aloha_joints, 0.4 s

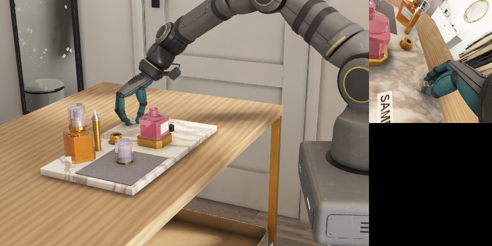R joints 38 49 2 72 42 44 -82, 559 -256 849, 0 0 -100, 95 30 0, 11, tips 13 26 104, 20 50 106, 5 49 105. Torso joints 503. Camera 304 1022 1298, 9 -94 -33, -100 -9 -2
[0.663, 0.858, 0.035, 1.261, 0.741, 0.764, -1.434, 0.14, 0.013, 0.026, 0.104, 0.020, 0.050, 0.106, 0.005, 0.049, 0.105, 0.503]

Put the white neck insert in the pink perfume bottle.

[0.654, 0.674, 0.042, 1.369, 0.703, 0.863, -1.428, 0.00, 0.013, 0.030, 0.103, 0.020, 0.047, 0.105, 0.005, 0.048, 0.104, 0.503]
